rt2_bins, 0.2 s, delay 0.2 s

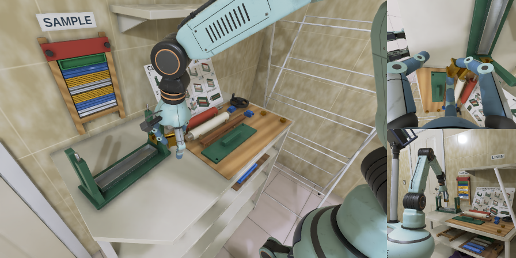R 437 207 171, 11 -4 -99, 93 -34 12, 50, tips 0 -56 146, 20 7 146, -21 8 146. Base. Camera 102 450 524, 57 -56 -60, -68 -73 3

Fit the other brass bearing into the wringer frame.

0 146 157 143 128 125 158 192 128 128 128 128 128 128 128 128 128 128 128 128
